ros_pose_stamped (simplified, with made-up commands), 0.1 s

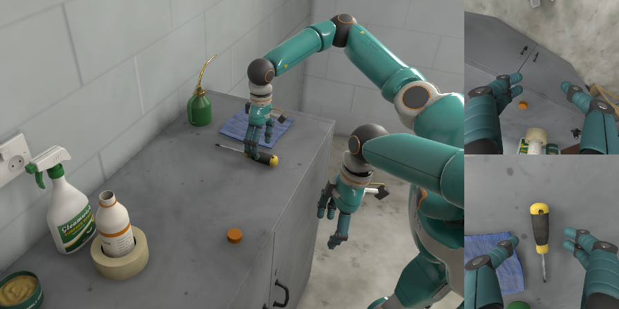R 392 -446 55, -1 5 -100, 76 65 2, 71, tips 0 -46 145, 12 43 147, -12 43 146. L 395 -44 120, 14 -12 -98, 32 95 -7, 61, tips 0 40 146, 12 -38 147, -12 -39 147. Camera 787 497 796, -25 -76 -60, -95 31 -1
right_pose: {position: {x: 0.3924, y: -0.4463, z: 0.0551}, orientation: {x: -0.421, y: -0.907, z: -0.020, w: 0.016}}
right_gripper: {position: 0.0711}
right_thumb: {thumb_x: 0.0000, thumb_y: -0.0456, thumb_z: 0.1453}
right_index: {index_x: 0.0115, index_y: 0.0425, index_z: 0.1465}
right_middle: {middle_x: -0.0115, middle_y: 0.0425, middle_z: 0.1464}
left_pose: {position: {x: 0.3947, y: -0.0435, z: 0.1198}, orientation: {x: 0.157, y: 0.984, z: -0.047, w: 0.077}}
left_gripper: {position: 0.0614}
left_thumb: {thumb_x: 0.0000, thumb_y: 0.0400, thumb_z: 0.1456}
left_index: {index_x: 0.0115, index_y: -0.0384, index_z: 0.1466}
left_middle: {middle_x: -0.0115, middle_y: -0.0386, middle_z: 0.1466}

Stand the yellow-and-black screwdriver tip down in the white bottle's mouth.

right_pose: {position: {x: 0.3913, y: -0.4473, z: 0.0344}, orientation: {x: -0.421, y: -0.907, z: -0.020, w: 0.016}}
right_gripper: {position: 0.0633}
right_thumb: {thumb_x: 0.0000, thumb_y: -0.0416, thumb_z: 0.1453}
right_index: {index_x: 0.0115, index_y: 0.0376, index_z: 0.1465}
right_middle: {middle_x: -0.0115, middle_y: 0.0375, middle_z: 0.1464}
left_gripper: {position: 0.0615}
left_thumb: {thumb_x: 0.0000, thumb_y: 0.0397, thumb_z: 0.1455}
left_index: {index_x: 0.0115, index_y: -0.0388, index_z: 0.1461}
left_middle: {middle_x: -0.0115, middle_y: -0.0390, middle_z: 0.1469}
